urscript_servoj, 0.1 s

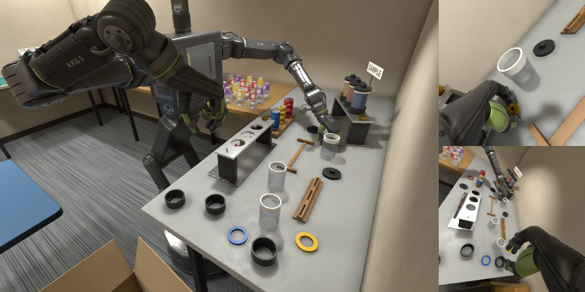R joints 130 81 -110 97 125 -83 -43, 403 -371 363, 0 0 -100, 46 89 -1, 18, tips 15 30 124, 24 63 125, 6 63 125, -10 40 66, -21 39 60. L joints 76 54 -109 87 53 -27 43, 547 291 15, 0 1 -100, -96 27 0, 23, tips 15 -28 124, 23 -65 125, 6 -66 126, -10 -40 60, -21 -40 54. Torso joints 463. Base. Camera 683 -686 573, -52 68 -53, 81 58 -6
servoj([2.2742, 1.4107, -1.9131, 1.6939, 2.1738, -1.4433, -0.7534]) # right
rq_move(208) # right
set_thumb([0.015, 0.030, 0.124]) # right
set_index([0.024, 0.063, 0.125]) # right
set_middle([0.006, 0.063, 0.125]) # right
set_ring([-0.010, 0.040, 0.066]) # right
set_little([-0.021, 0.039, 0.060]) # right
servoj([1.3193, 0.9404, -1.9036, 1.5101, 0.9235, -0.4664, 0.7523]) # left
rq_move(195) # left
set_thumb([0.015, -0.028, 0.124]) # left
set_index([0.023, -0.065, 0.125]) # left
set_middle([0.006, -0.066, 0.126]) # left
set_ring([-0.010, -0.040, 0.060]) # left
set_little([-0.021, -0.040, 0.054]) # left
set_torso([0.463])
set_base([0.000, 0.000, 0.0000])

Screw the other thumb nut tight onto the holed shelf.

servoj([1.3270, 0.9452, -1.9031, 1.5189, 0.9291, -0.4733, 0.7486]) # left
rq_move(234) # left
set_thumb([0.016, -0.040, 0.121]) # left
set_index([0.023, -0.060, 0.124]) # left
set_middle([0.006, -0.059, 0.123]) # left
set_ring([-0.010, -0.041, 0.057]) # left
set_little([-0.021, -0.041, 0.052]) # left
